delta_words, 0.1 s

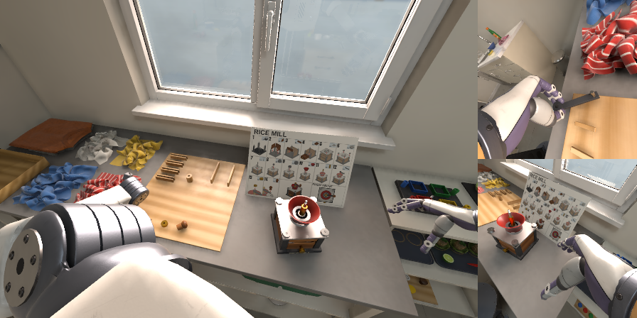R 469 530 278, -43 90 -8, -17 0 99, 96, tips 15 -12 123, 21 106 124, 4 106 125, -13 107 122, -28 104 102. L -439 716 370, -2 100 1, 91 1 42, 11, tips 15 -32 123, 23 -56 125, 6 -61 125, -10 -41 57, -22 -41 52. Base. Camera 753, 0 69 72, 100 0 0

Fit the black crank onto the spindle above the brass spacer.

R right 0t500500500i500500500r500500500l500500500 L right 1 up 1 away 2 tipaway 0 close 11t503474490i498512495m499514493r500499499l500500500 B500500500
